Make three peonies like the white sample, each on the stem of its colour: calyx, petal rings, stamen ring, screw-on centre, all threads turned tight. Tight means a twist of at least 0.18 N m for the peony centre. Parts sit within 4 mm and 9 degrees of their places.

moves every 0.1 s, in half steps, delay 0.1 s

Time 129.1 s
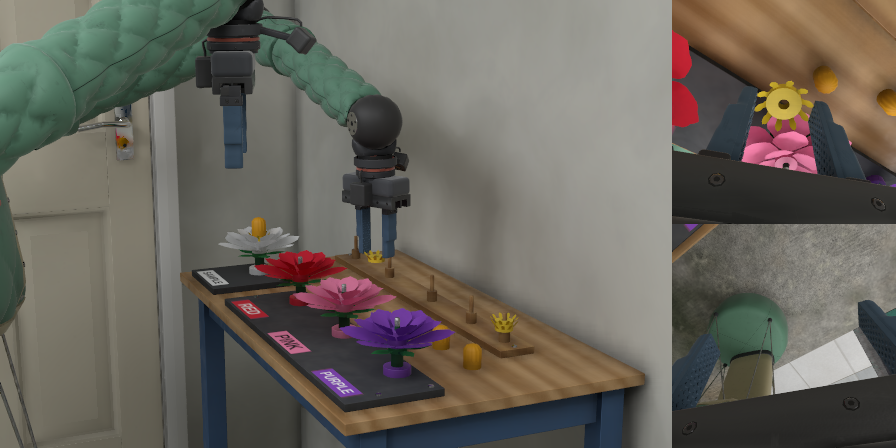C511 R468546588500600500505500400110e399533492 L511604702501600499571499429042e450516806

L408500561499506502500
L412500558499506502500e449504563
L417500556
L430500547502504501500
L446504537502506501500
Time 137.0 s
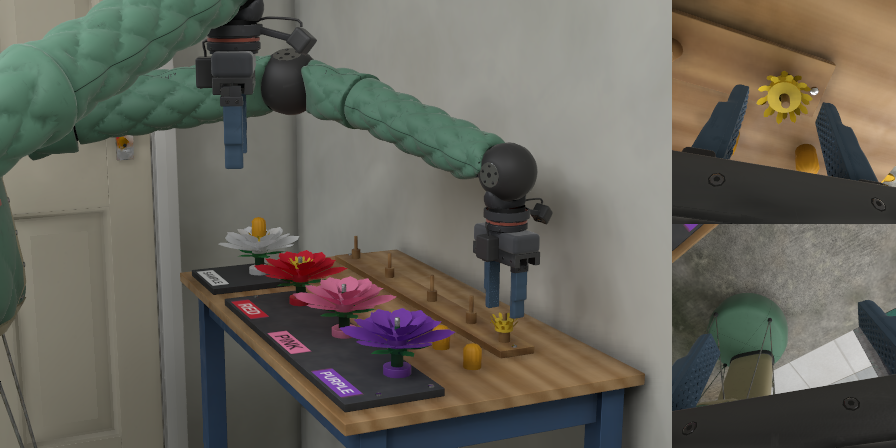C511 R468547588500600500505500400110e400533492 L562621669500600500546500411054e474537757

L497508501
L497500501498498499500
L497496503
L497496503500500500480
hold
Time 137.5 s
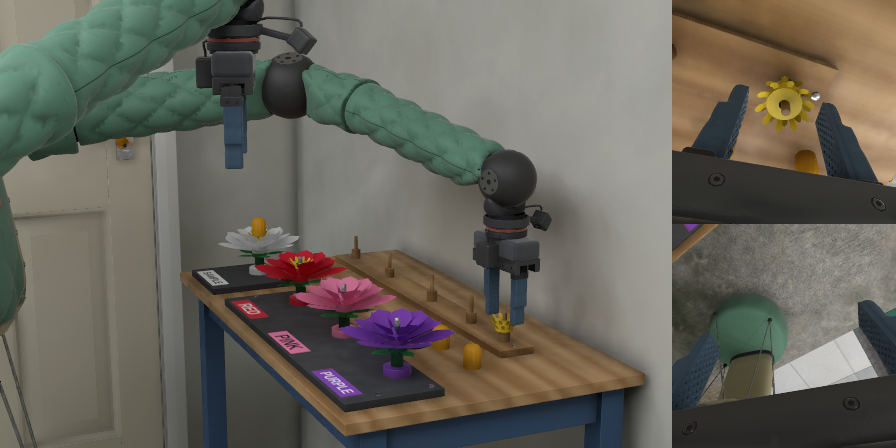C511 R468547588500600500505500400110e400533492 L562622669500600500547500412054e474538757

hold
hold
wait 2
L498488504
L498480504
L497470503
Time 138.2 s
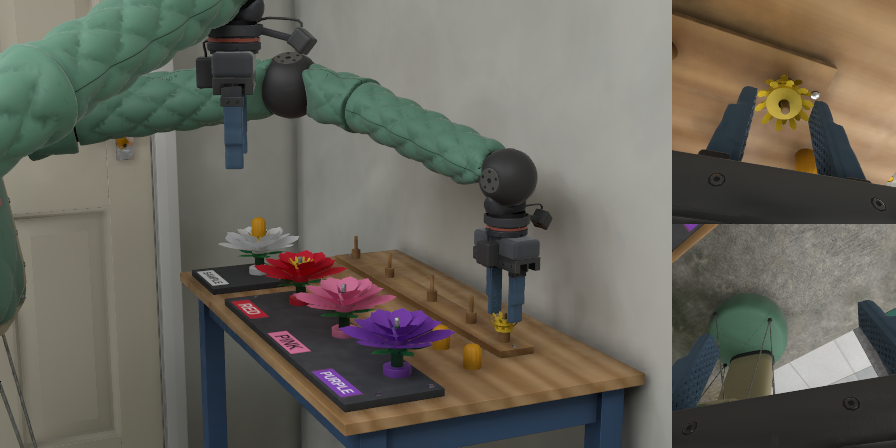C511 R468547588500600500505500400110e400533492 L562620668500600500547500412042e474538757

L496464500e503494479
L492460498500498500500e502490481
L486458491500496500500e502492481
L472458480500494500500e501490483
L454462466500492500500e500484480
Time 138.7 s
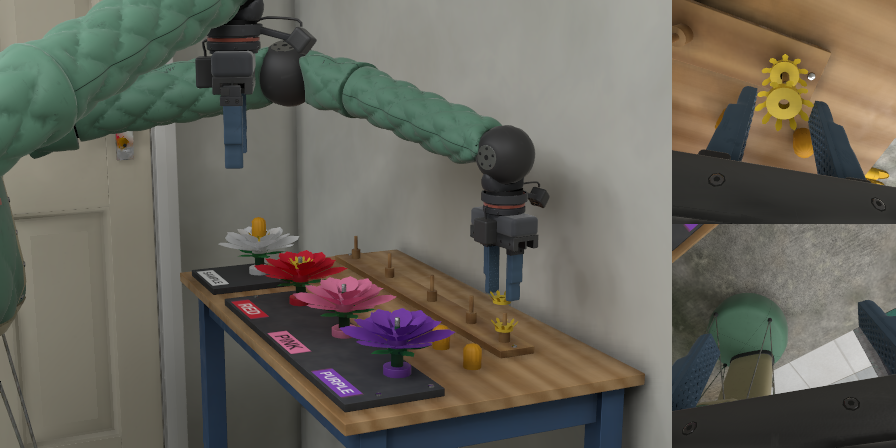C511 R468547588500600500505500400110e399533492 L560612667500600500548500413042e473533757

L440466453500492500500e498480479
L431472444500492500500e500484476
L425480439499490502500e502488472
L423486438499490502500e501488470
L421490437500492500500
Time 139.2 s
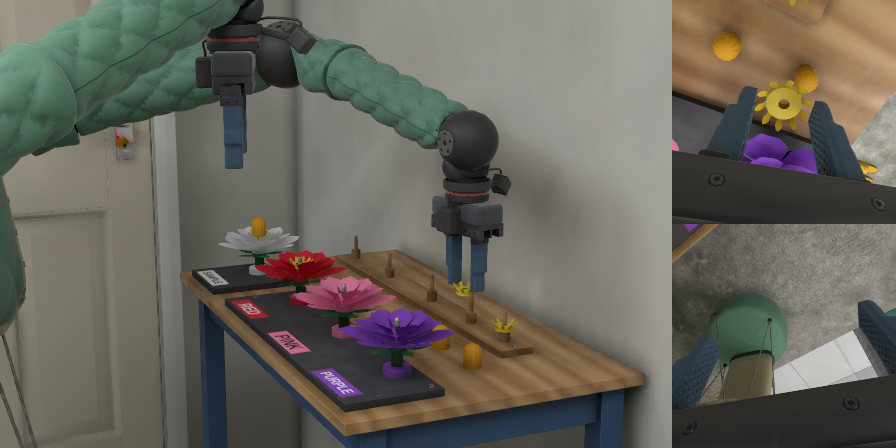C511 R468546588500600500505500400110e400533492 L544605653500600500556500417042e472525756

L421494437500492500500
L426494442500492500500
L433496449499492502500e503498464
L445498457499492502500
L456502467500492500500
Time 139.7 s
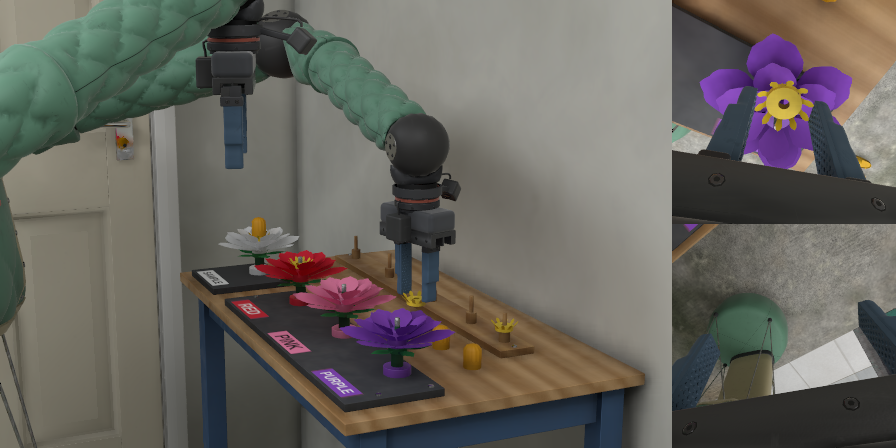C511 R468547588500600500505500400110e400533492 L525605637500600500562500421042e471520750

L471504478498492499500
L480506486
L489502495500498500500
hold
hold
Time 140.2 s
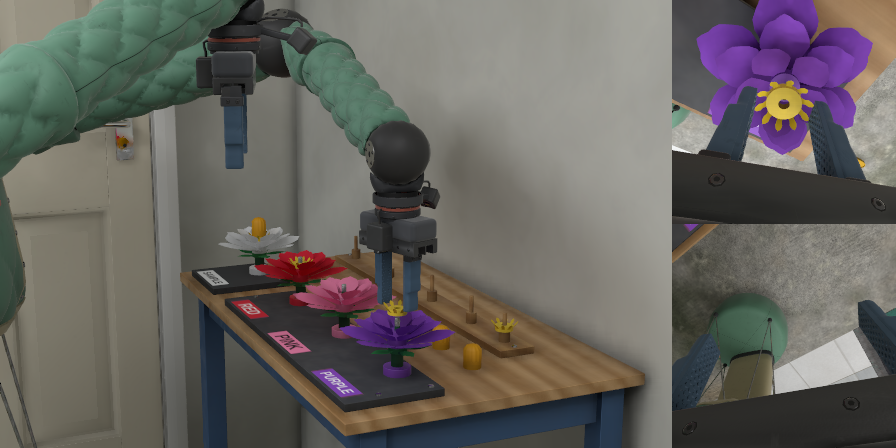C511 R468547588500600500505500400110e400533492 L519606633500600500565500424042e471519746

hold
L498500504
L499504502
L497506501
L497506501
L497508503
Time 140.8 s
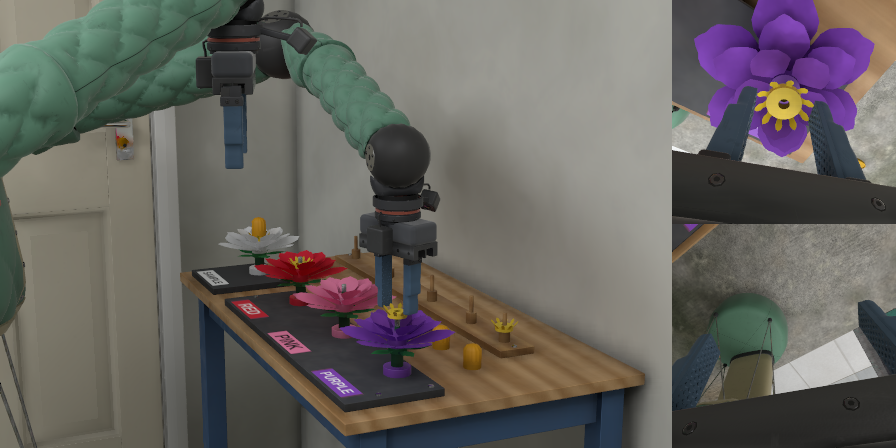C511 R468547588500600500505500400110e400533492 L519608633500600500565500424042e472520746

L497508501
L499506502
L499506502
L498508504
L497508503
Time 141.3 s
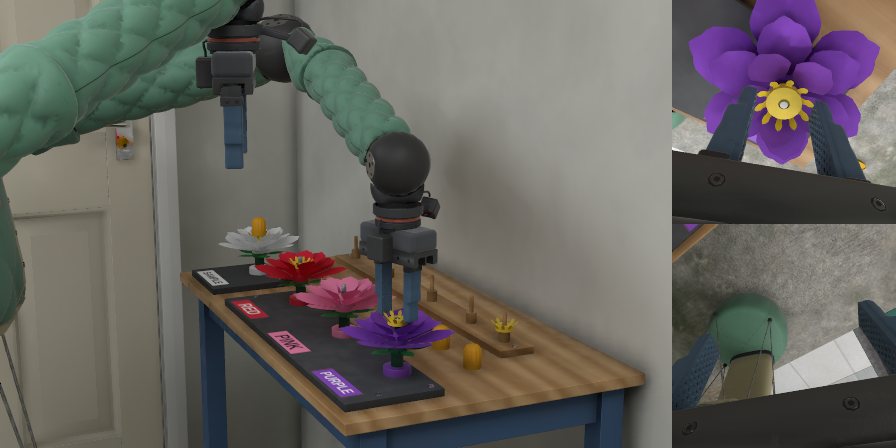C511 R468547588500600500505500400110e400533492 L519611633500600500565500424042e472522746

L497504501
hold
hold
hold
L498498504500500500510
L498498504500500500504e503508488
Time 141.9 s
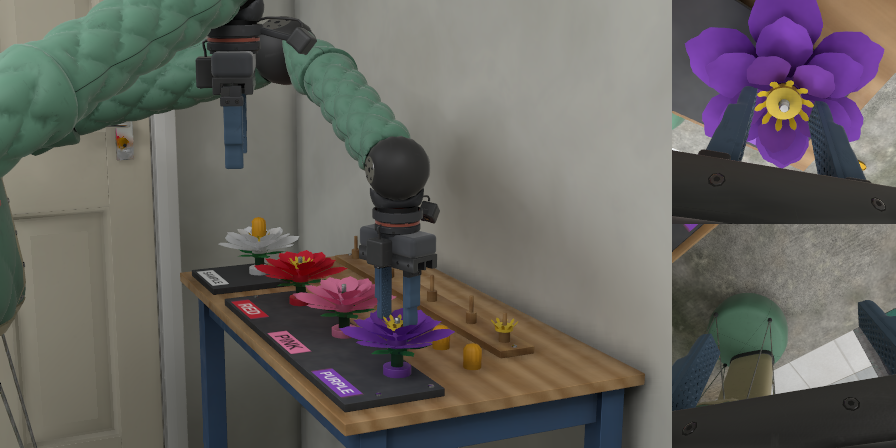C511 R468547588500600500505500400110e400533492 L519612632500600500565500424042e472522746

Le503510488
hold
hold
hold
hold
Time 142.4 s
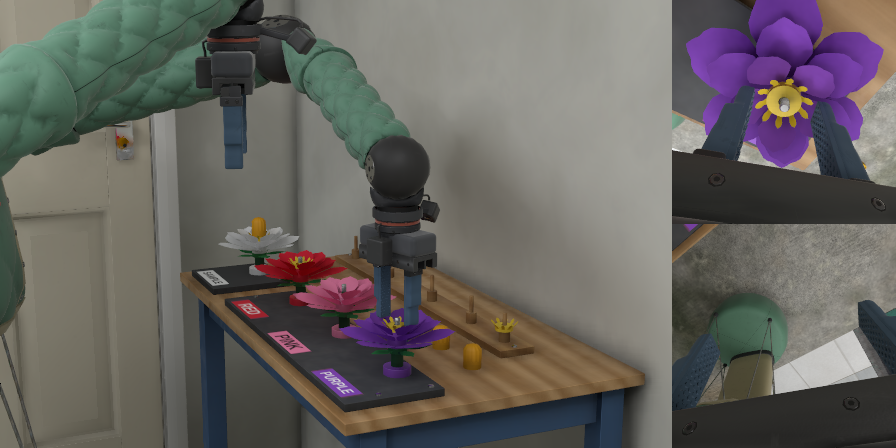C511 R468547588500600500505500400110e400533492 L519611633500600500565500424046e472522746

L497500501
hold
hold
hold
L499490502
L500482504
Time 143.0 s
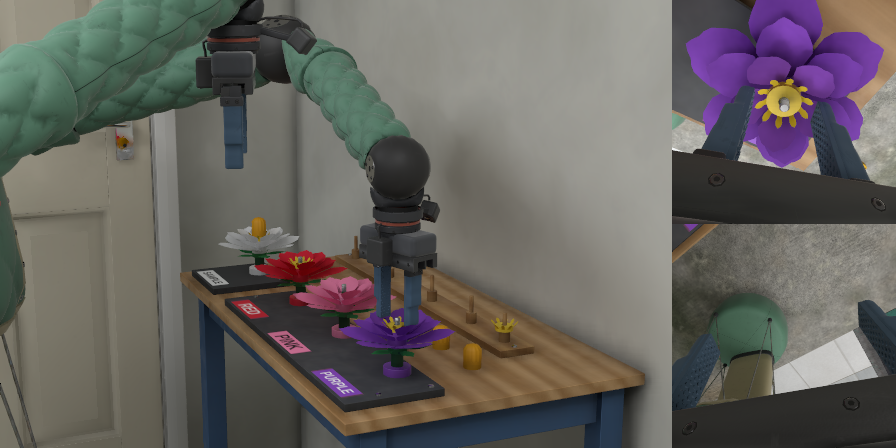C511 R468547588500600500505500400110e400533492 L519611633500600501565501424046e472521746

L508478510
L518480519498500499508
L532484530e503510503
L544490542e504514506
L557494553e506520507
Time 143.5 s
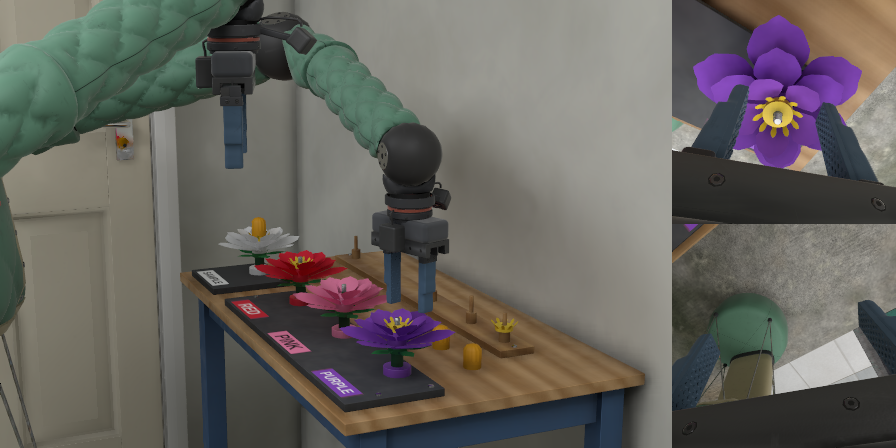C511 R468546588500600500505500400110e400533492 L525607637500600500565500424054e472520748

L570498563e506526511
L575500567
L575502567
L576506568
L574512565e509538495
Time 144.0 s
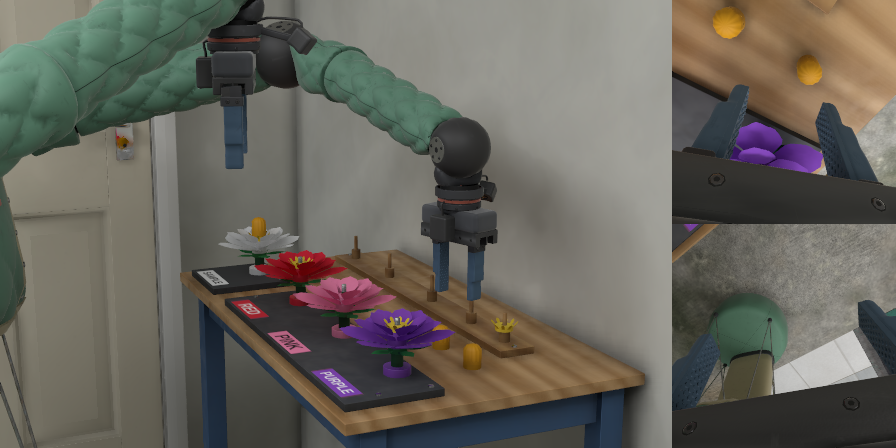C511 R468547588500600500505500400110e400533492 L544608653500600500565500424054e472525755

L568518562e511540490
L559522554501502498500e511540485
L546530543e509540484
L532532530
L518528517
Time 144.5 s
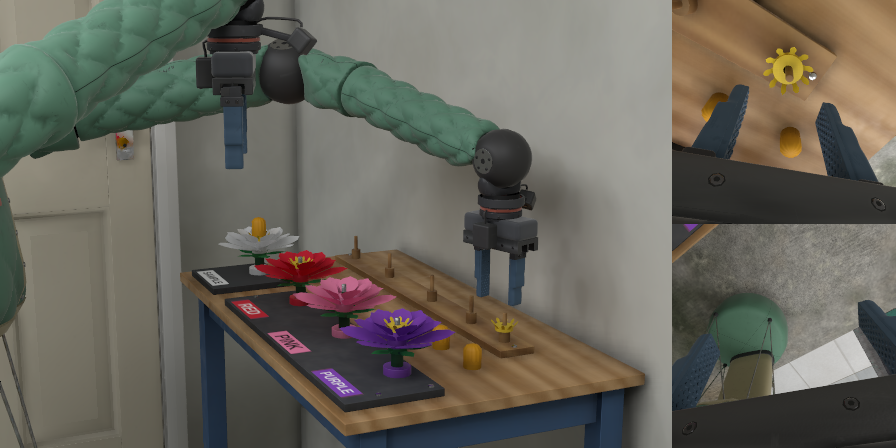C511 R468547588500600500505500400110e400533492 L560615667500600500565500424054e473532757

L504520506500500500500
L498510504
hold
hold
hold
L499508502
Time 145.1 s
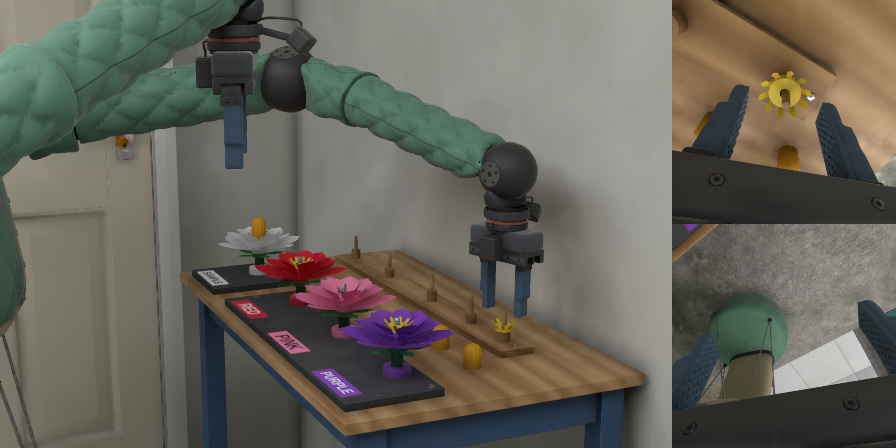C511 R468547588500600500505500400110e400533492 L562619669500600500565500424054e474535757

L499518502
L497522501
L497516501
L497508501
hold
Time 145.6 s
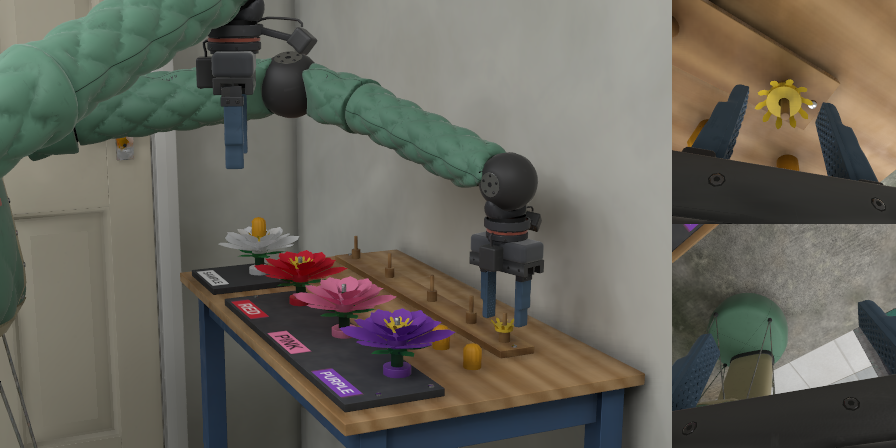C511 R468547588500600500505500400110e400533492 L562624669500600500565500424054e474538756

L497496501500500500480
hold
hold
hold
hold
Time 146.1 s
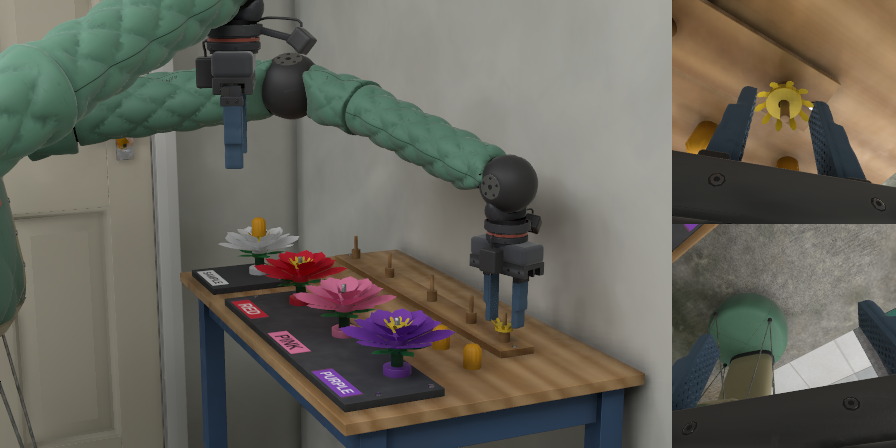C511 R468547588500600500505500400110e400533492 L562624668500600500565500424042e474538756

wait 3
L497490503
L497482503
L498474504
L497470503e500496485
L497468501e503496479
L497468503e501496483
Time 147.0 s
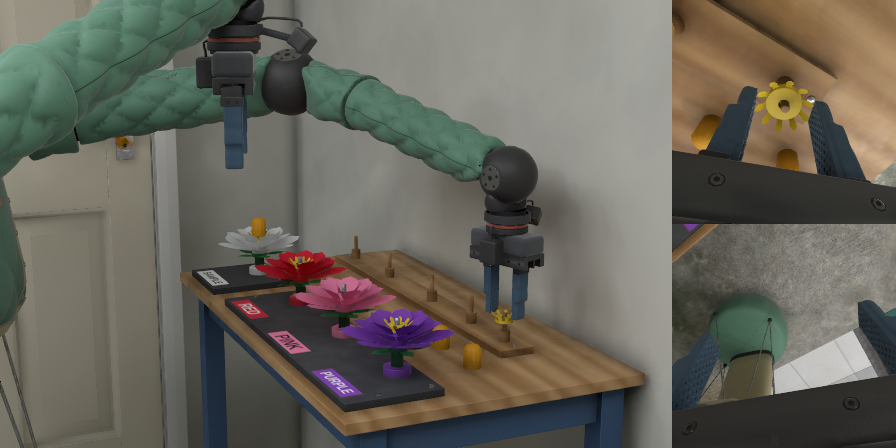C511 R468547588500600500505500400110e400533492 L562620668500600500565500424042e474536757

L491464505
L480458504
L459458508
L438460511
L417464513500498500500e486472540
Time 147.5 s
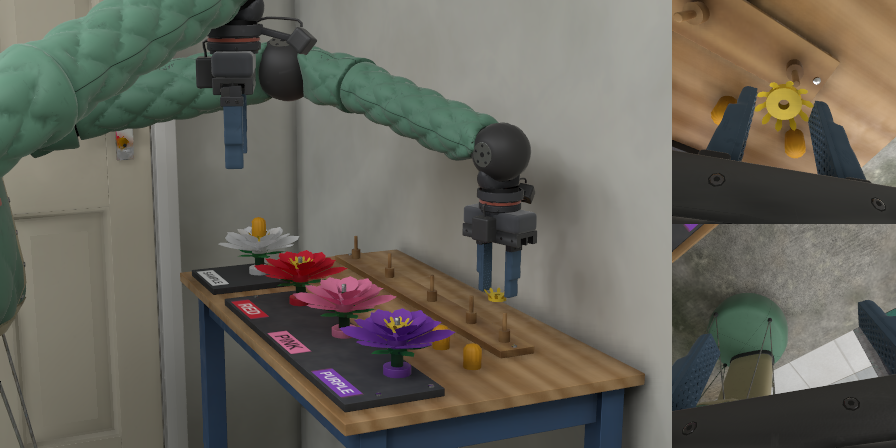C511 R468547588500600500505500400110e400533492 L556610670500600500565500424042e471528764

L401472514e481468546
L394480515e480474548
L391486516e480480548
L393492517e482486544
L392494519e481486542
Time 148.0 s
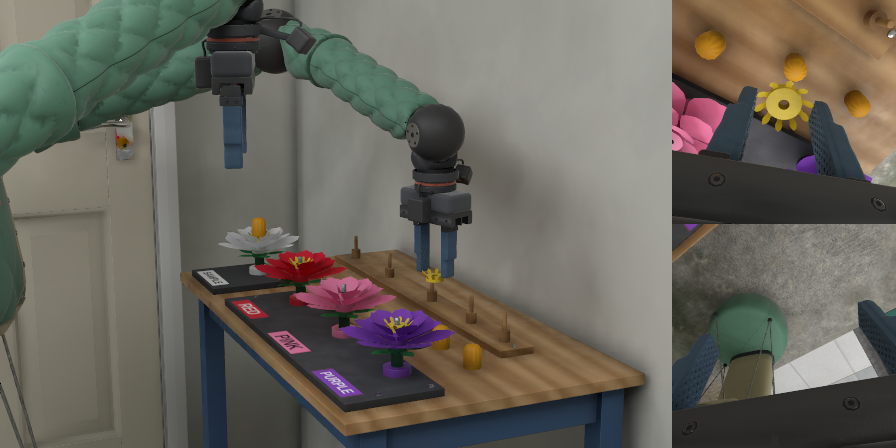C511 R468546588500600500505500400110e399533492 L533605673501600500565500424042e465519777

L393498517e481486537
L401498514e485490528
L415500512e489496524
L433502511e493504519
L455506508501500503500e499506506
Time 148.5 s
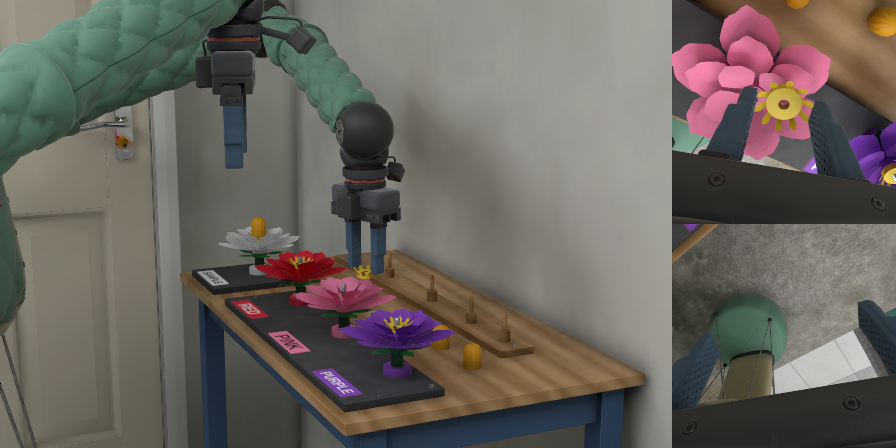C511 R468546588500600500505500400110e399533492 L507604676501600500565500424042e459513788

L471506506
L486504502
hold
hold
L497496503
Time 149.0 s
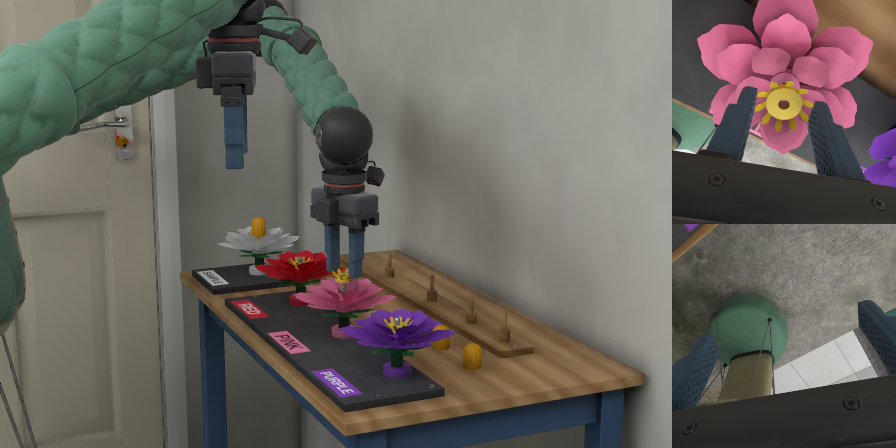C511 R468547588500600500505500400110e400533492 L500606677499600501565501424042e458513790

hold
hold
hold
L499502502
L499506502
L497508501
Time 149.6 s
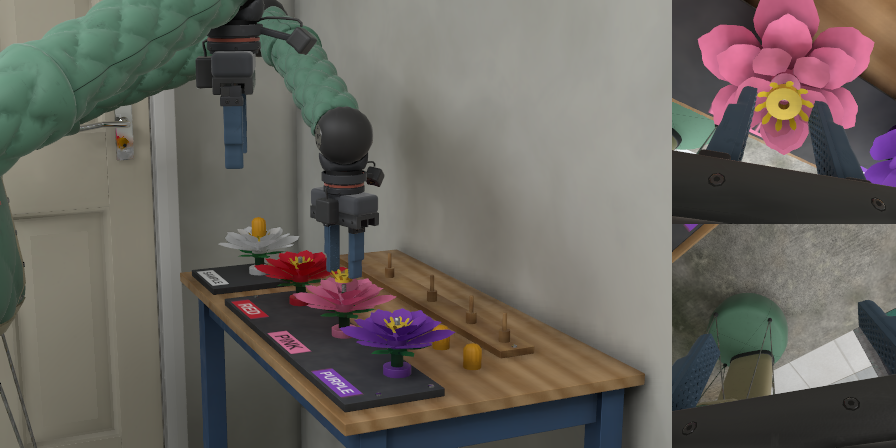C511 R468547588500600500505500400110e400533492 L500607678499600501565501424042e458513790

L497506501
L497506501
L497508501
L499508502
L499508502
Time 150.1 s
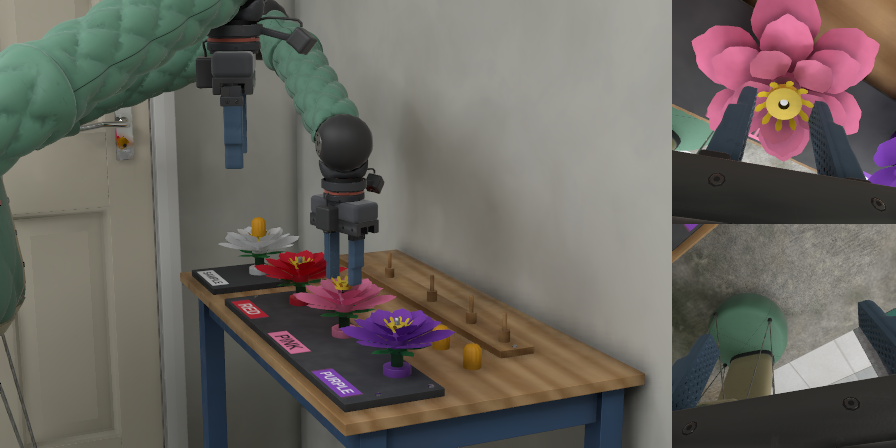C511 R468547588500600500505500400110e400533492 L500610677499600501565501424042e459515790

L497508503
L497506503
hold
L499500502
hold
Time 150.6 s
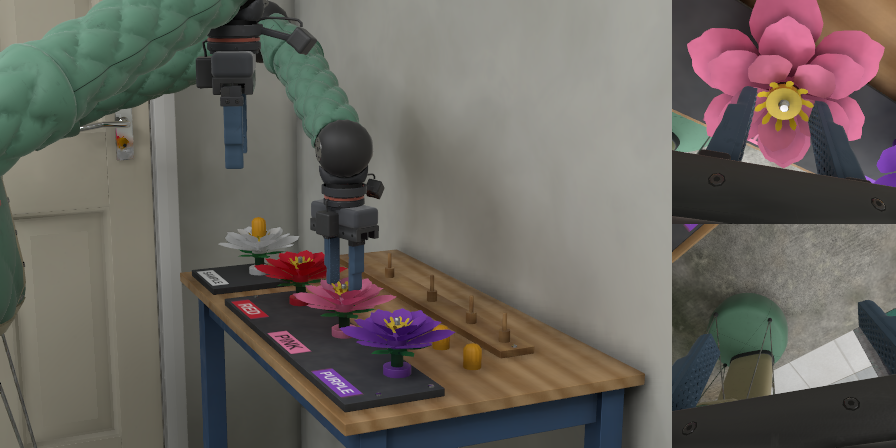C511 R468547588500600500505500400110e400533492 L500611677499600501565501424042e459516790

hold
L497496501500500500510
L497496501500500500504
hold
hold
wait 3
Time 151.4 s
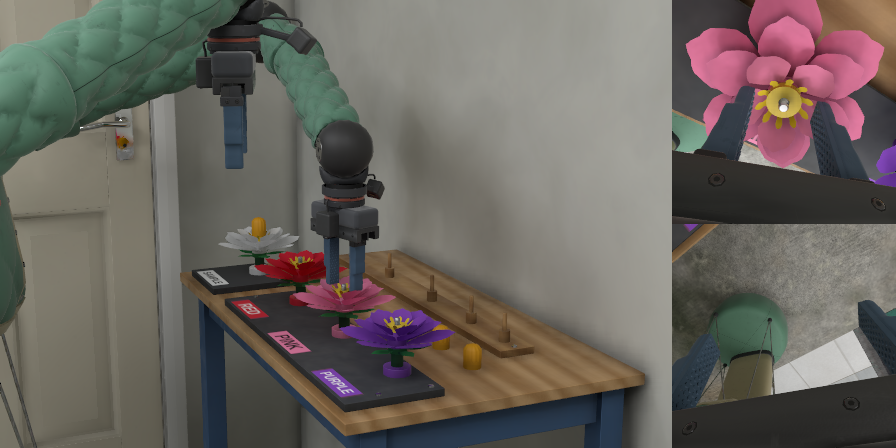C511 R468547588500600500505500400110e400533492 L500611677499600501565501424046e459516790

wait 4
L497500501
hold
hold
hold
L499490502
L500482500
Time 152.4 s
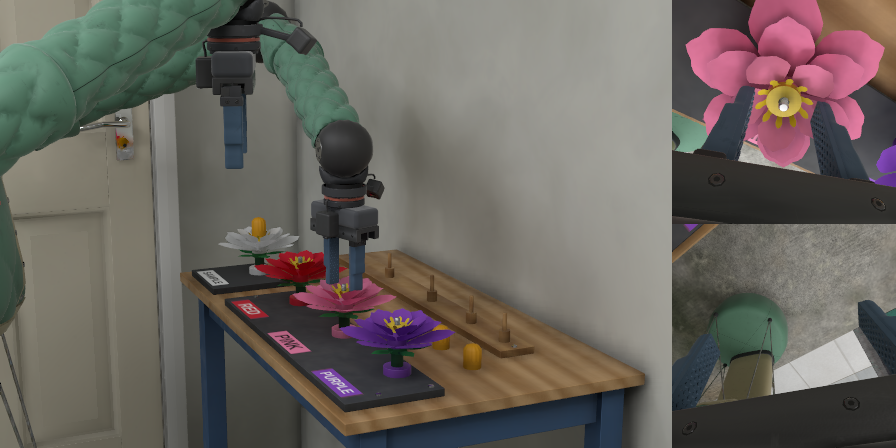C511 R468547588500600500505500400110e400533492 L500611677499600501565501424046e459516790

L509478495498498499500e505496485
L521480488498494499500
L538486476500492500500
L553492465500492500500
L569494455501490498500
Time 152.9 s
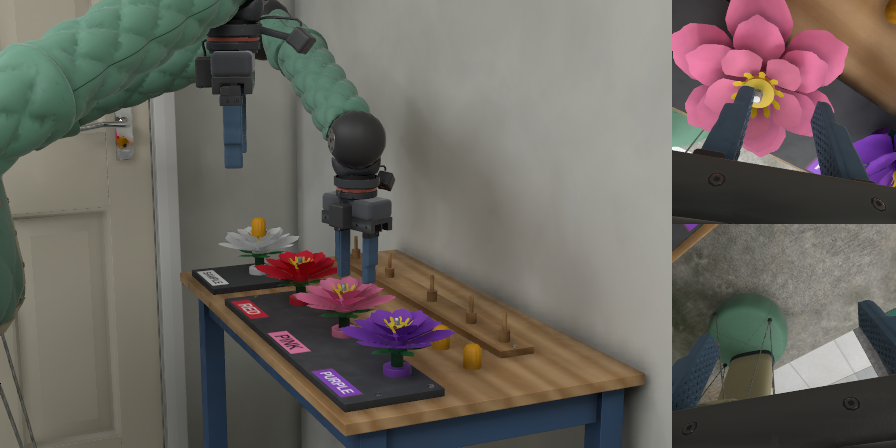C511 R468546588500600500505500400110e399533492 L508607672499600501569501428046e461515784

L578498450501490498500e535522424
L584500446498490499500e537528416
L583504448498490499500e533530414
L583512448499490497500
L583516448499492497500
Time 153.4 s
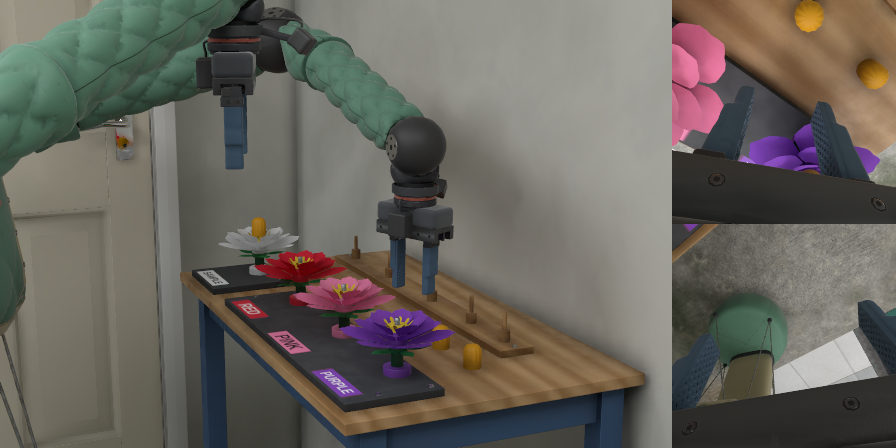C511 R468547588500600500505500400110e400533492 L531609658499600500575501434046e469521764

L577526452499492497500
L566534458499490497500
L547540469499490497500e520550428
L530540483499490497500e513540447
L514534493499492497500
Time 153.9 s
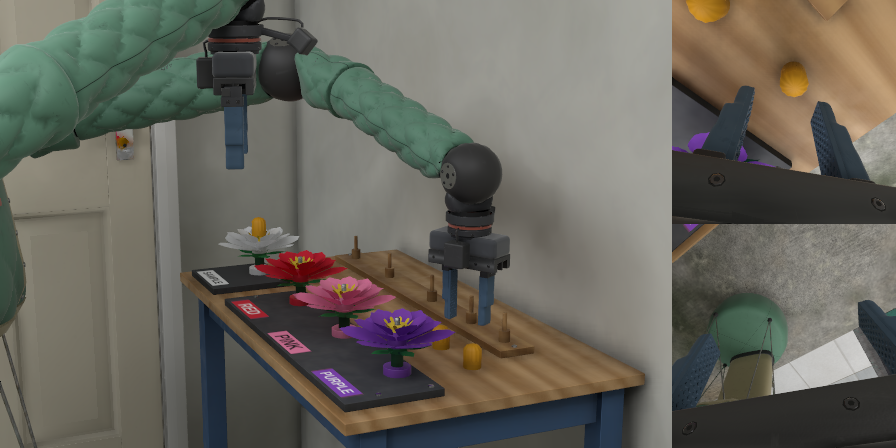C511 R468547588500600500505500400110e400533492 L546618648499600500580501440046e474530749

L503524497501494498500
L500510500
hold
L498498504498500499500
hold
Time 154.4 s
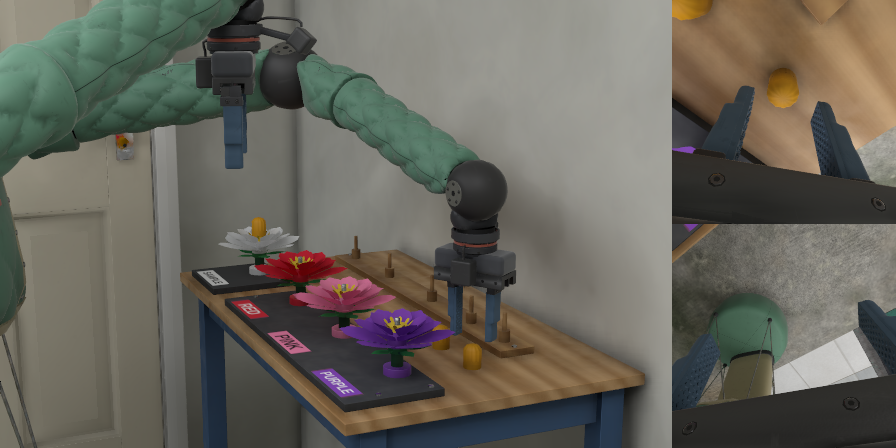C511 R468547588500600500505500400110e400533492 L548622647500600500582500443046e475533746

hold
hold
L497508501
L497518501
L497526503
L498528504
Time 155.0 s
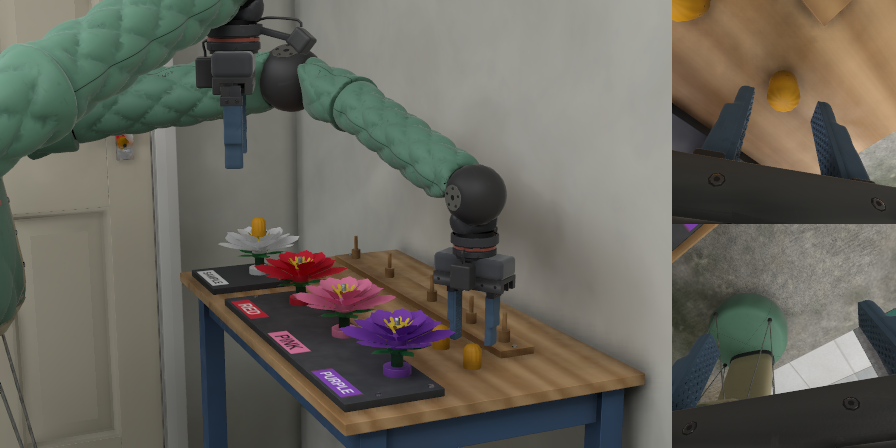C511 R468547588500600500505500400110e400533492 L548625647500600500582500443046e475534746

L499522502
L497514501
hold
hold
L497496501500500500470
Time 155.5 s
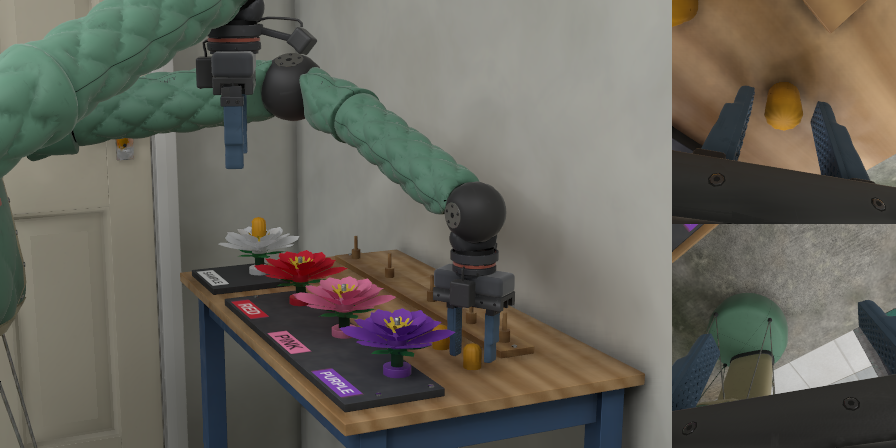C511 R468547588500600500505500400110e400533492 L548630647500600500582500443046e475538746

hold
hold
hold
hold
hold
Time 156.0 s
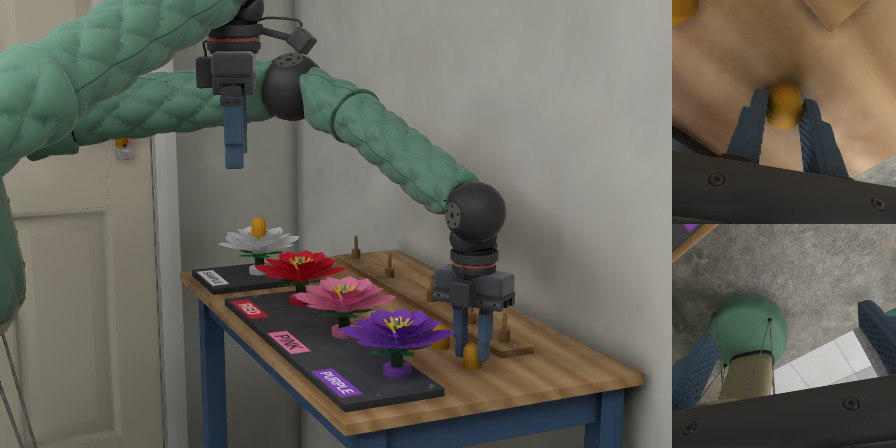C511 R468547588500600500505500400110e400533492 L548630647500600500582500443026e475538746

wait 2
L498490504e501502483
L498480504e501498483
L497468501
L496462500
L494448499
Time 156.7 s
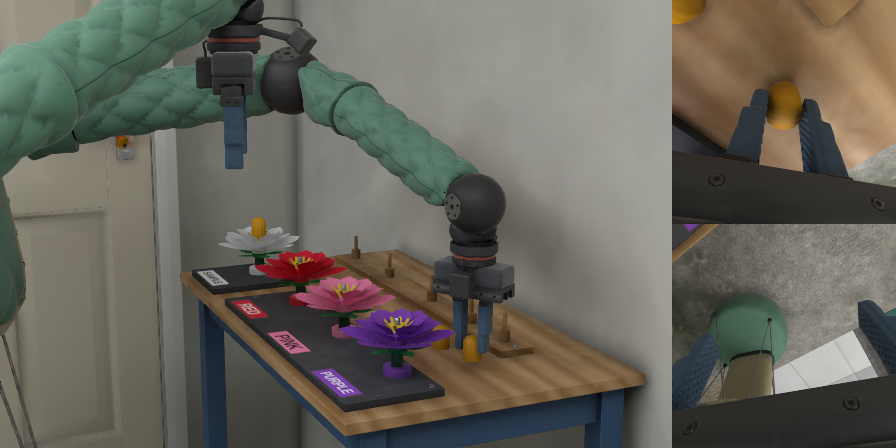C511 R468547588500600500505500400110e400533492 L547626647500600500582500443026e475535746

L486436496
L474424490e496472489
L460424482e492462488
L443432471
L428448465
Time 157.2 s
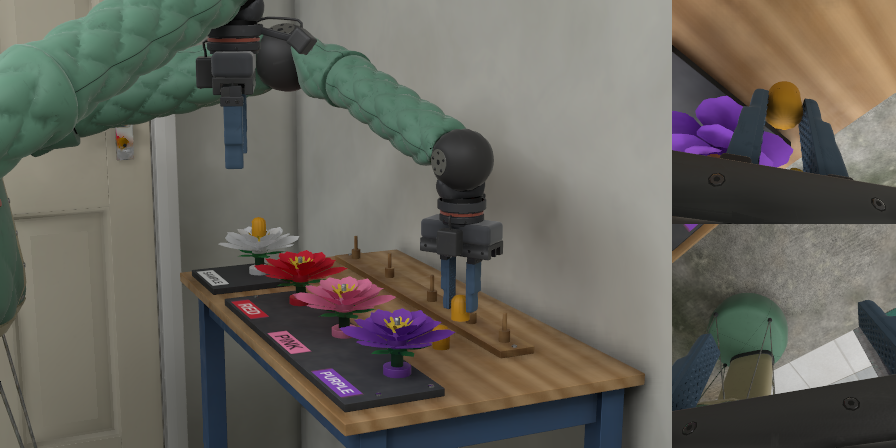C511 R468546588500600500505500400110e400533492 L539608643500600500582500443026e472523747

L422468464
L424480465e498484481
L433494469
L448500474
L464508483
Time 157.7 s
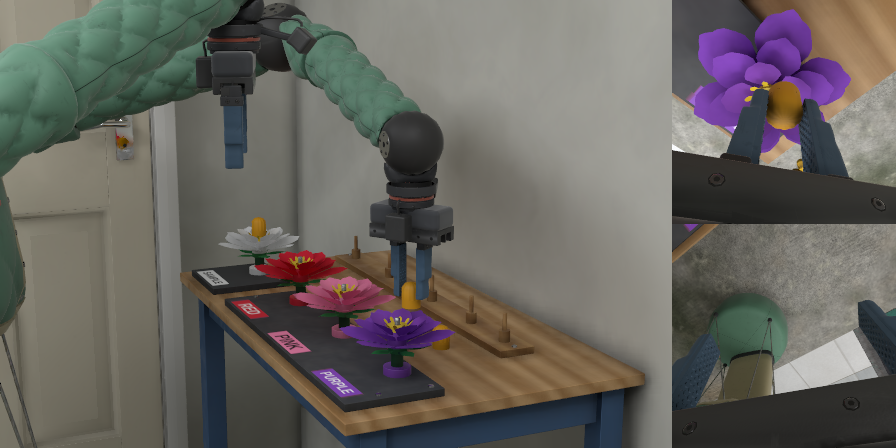C511 R468547588500600500505500400110e400533492 L523604634500600500582500443026e471516747

L479508493
L490504498
L496500500
hold
hold
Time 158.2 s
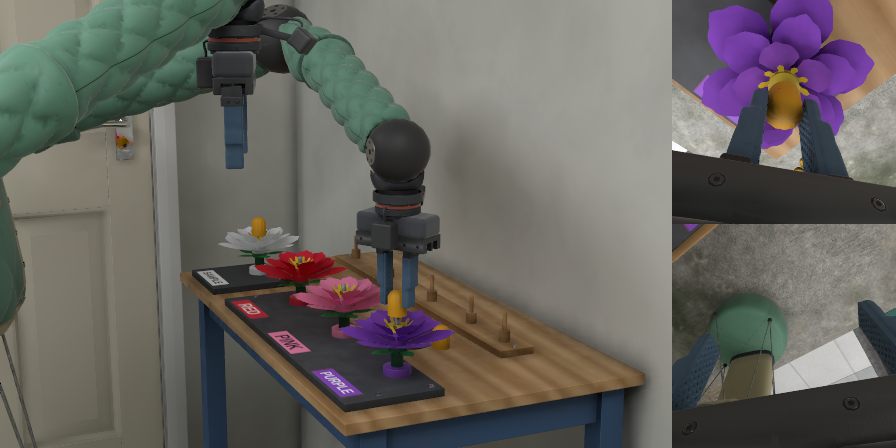C511 R468547588500600500505500400110e400533492 L519606632500600500582500443026e471517746

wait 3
L498498504
L498502504
L499506502
L497506501
L497506501
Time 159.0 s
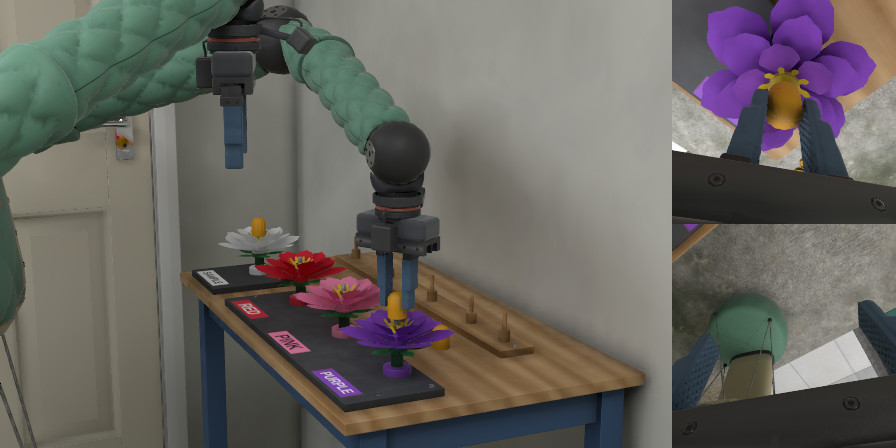C511 R468547588500600500505500400110e400533492 L519607632500600500582500443026e471518746

L498504504
L498502504
L497496501
hold
hold
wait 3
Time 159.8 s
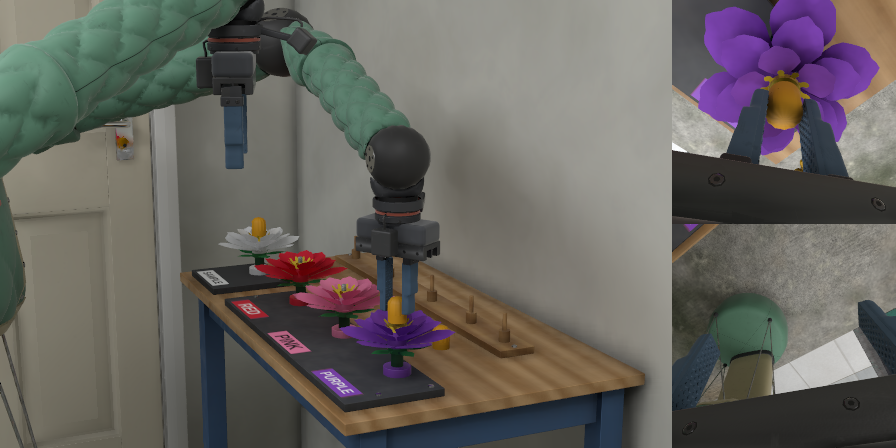C511 R468547588500600500505500400110e400533492 L519608632500600500582500443026e471519746

L499496502500542500500
L499496502500586500500e511538496
L499496502500604500500
L497496501500606500500e509536495
L497496501500604500500
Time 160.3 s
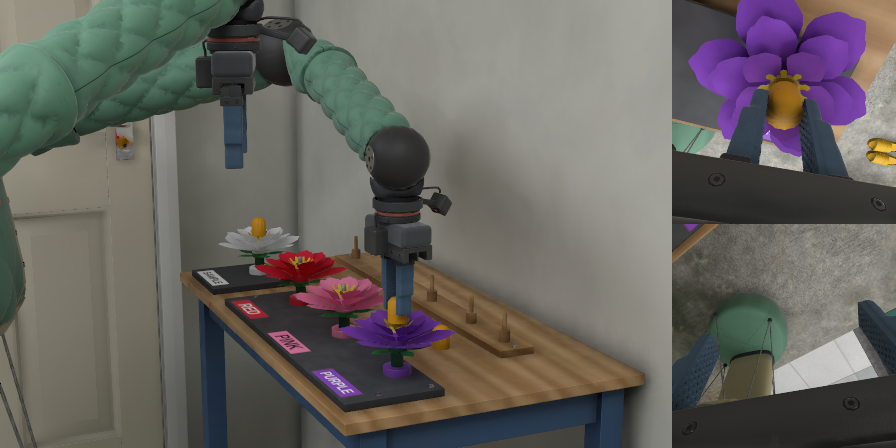C511 R468547588500600500505500400110e400533492 L519608632500600500527500404026e473524747

L497496501500604500500e509536495
L499496502500606500500
L497496501500606500500e508534493
L497496501500602500500e506530492
L497496501500604500500e506528492
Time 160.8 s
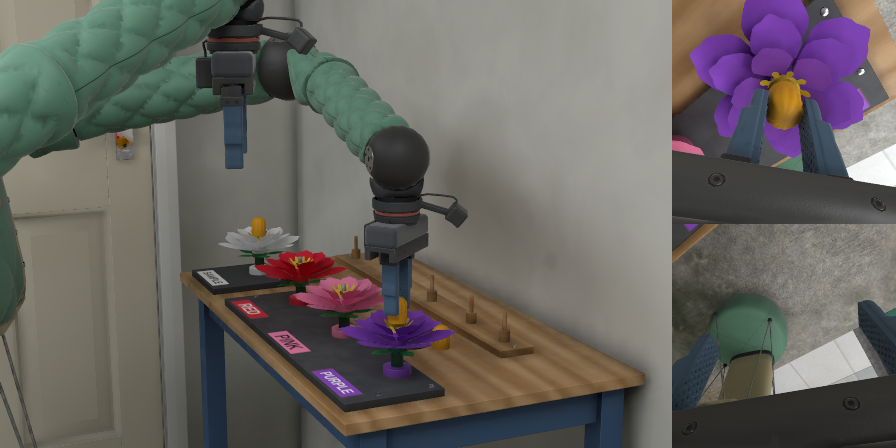C511 R468547588500600500505500400110e400533492 L519608632500600500437500422026e474530749

L497496501500606500500
L497496501500604500500e506530492
L497496501500606500500
L497496501500606500500e505524489
L497496501500604500500
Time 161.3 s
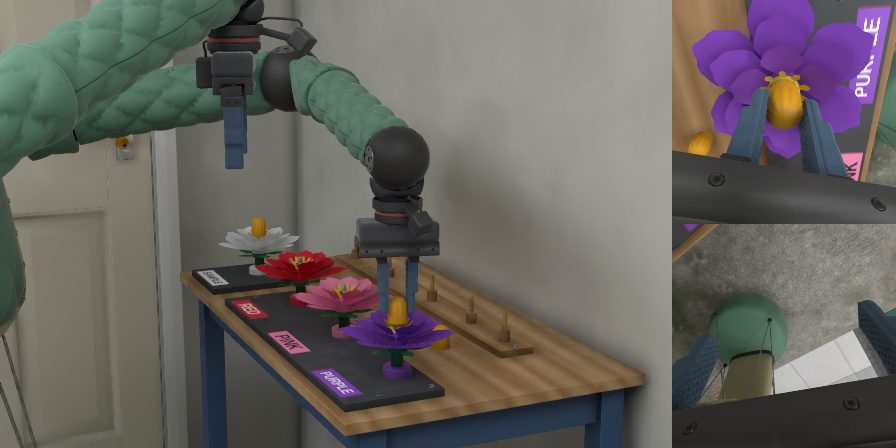C511 R468547588500600500505500400110e400533492 L519608633500600500400500499026e474534750

L497496501500606500500e505524489
L497496501500604500500
L497496501500604500500e504526491
L497496501500604500500e504520486
L497496501500604500500
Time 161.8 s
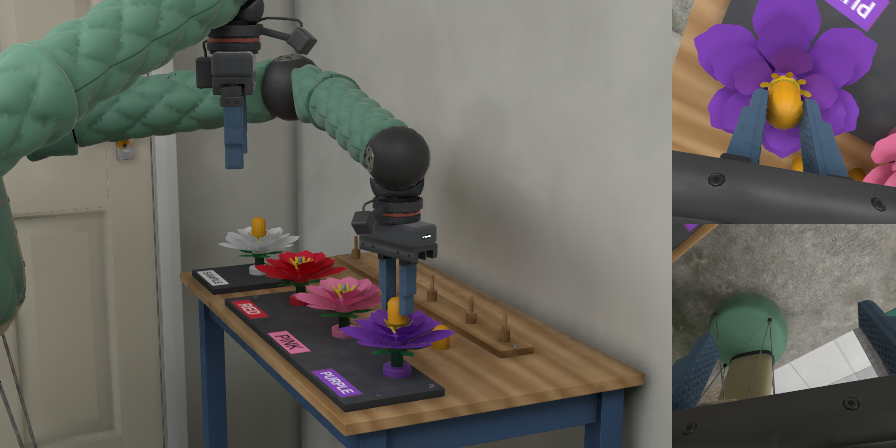C511 R468547588500600500505500400110e400533492 L519608632500600500442500582026e475538751

L497496501500604500500e504520486
L497496501500606500500
L497496501500602500500e504520486
L497496501500606500500
L497496501500604500500e503520488
